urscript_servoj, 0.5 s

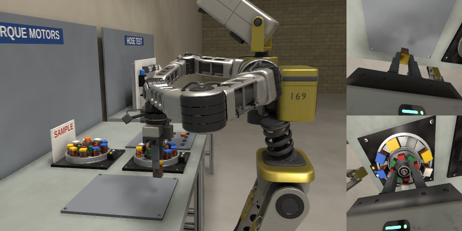R joints 96 20 -105 100 -86 77 -13, 412 -36 77, 0 0 -100, 100 2 0, 40. L joints 79 68 -82 129 -95 90 -123, 337 247 96, 0 0 -100, -6 -100 0, 22. Torso joints 439. Base. Camera 116 1102 422, 19 -96 -21, -98 -19 -2
servoj([1.6803, 0.3530, -1.8291, 1.7385, -1.5043, 1.3367, -0.2310]) # right
rq_move(162) # right
servoj([1.3832, 1.1814, -1.4398, 2.2518, -1.6540, 1.5788, -2.1384]) # left
rq_move(205) # left
set_torso([0.439])
set_base([0.000, 0.000, 0.0000])

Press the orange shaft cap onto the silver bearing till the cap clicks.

servoj([1.7359, 0.6171, -1.8247, 1.9213, -1.4975, 1.3773, -0.3153]) # right
rq_move(169) # right
servoj([1.4482, 0.8888, -1.4548, 2.1080, -1.6252, 1.6273, -2.1193]) # left
rq_move(255) # left
